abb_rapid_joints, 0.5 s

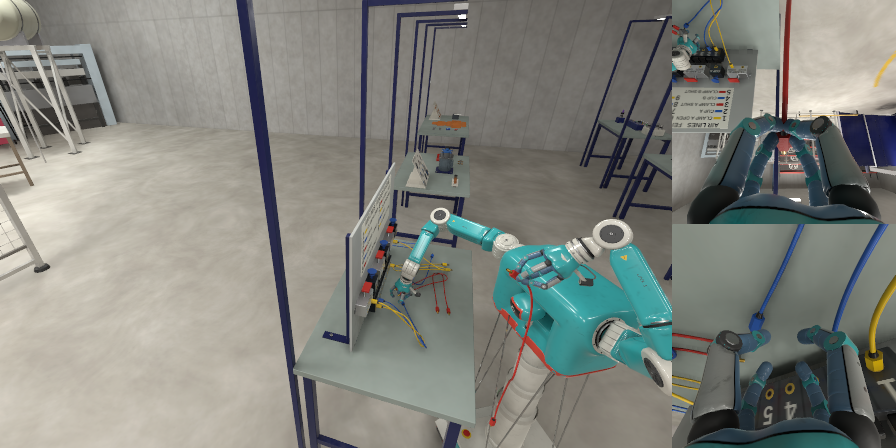R joints 75 77 -101 104 73 -59 67, 440 -445 81, 12 -20 -97, 95 -26 17, 43, tips 0 -28 123, 28 0 123, 0 28 123, -29 0 123. L joints 121 71 -47 97 109 -100 -6, 376 196 681, 60 -32 -73, -12 87 -48, 11, tips 0 8 120, 9 0 122, 0 -17 123, -16 0 123. Torso joints 481. Base. Camera 965 784 1230, -14 -86 -48, -98 18 -2
T_ROB_R: MoveAbsJ [74.5,76.8,-101.4,103.9,73.0,-58.9,66.5], vmax, fine, tool0;
T_ROB_R: g_MoveTo 43.3;
T_ROB_R: Set_thumb [0.0,-28.4,123.3];
T_ROB_R: Set_index [28.4,0.0,123.2];
T_ROB_R: Set_middle [0.0,28.4,122.9];
T_ROB_R: Set_ring [-28.5,0.0,123.0];
T_ROB_L: MoveAbsJ [121.3,70.8,-46.5,97.2,108.8,-100.2,-5.6], vmax, fine, tool0;
T_ROB_L: g_MoveTo 11.2;
T_ROB_L: Set_thumb [0.0,8.0,120.3];
T_ROB_L: Set_index [9.0,0.0,121.8];
T_ROB_L: Set_middle [0.0,-16.6,122.8];
T_ROB_L: Set_ring [-16.4,0.0,122.7];
Set_torso [480.6];
Set_base [0.0,0.0,0.0];

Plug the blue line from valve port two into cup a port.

T_ROB_R: MoveAbsJ [69.0,75.6,-100.8,103.9,71.0,-61.1,91.0], vmax, fine, tool0;
T_ROB_R: g_MoveTo 43.1;
T_ROB_R: Set_thumb [0.0,-28.2,123.2];
T_ROB_R: Set_index [28.1,0.0,123.2];
T_ROB_R: Set_middle [0.0,28.5,122.9];
T_ROB_R: Set_ring [-28.6,0.0,123.0];
T_ROB_L: MoveAbsJ [121.4,70.7,-46.6,97.2,108.8,-100.3,-5.6], vmax, fine, tool0;
T_ROB_L: g_MoveTo 0.0;
T_ROB_L: Set_thumb [0.0,-16.4,99.9];
T_ROB_L: Set_index [-27.6,0.0,84.9];
T_ROB_L: Set_middle [0.0,23.2,86.7];
T_ROB_L: Set_ring [23.4,0.0,87.5];
